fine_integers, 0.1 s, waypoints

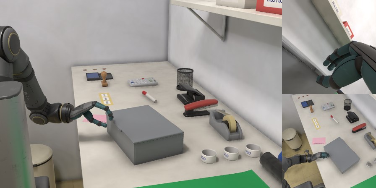R 251 -294 87, -26 -77 -59, -21 -55 81, 23, tips 13 22 105, 18 57 105, 3 57 105. Camera -710 -187 516, 92 -21 -33, -22 -97 0
25080,-29368,8681,21695,-3773,-1690,2277,1276,2160,10470,1771,5689,10534,349,5706,10537

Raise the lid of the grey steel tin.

24984,-29443,8285,21551,-3478,-1806,2200,1269,2165,10473,1769,5677,10552,349,5726,10544
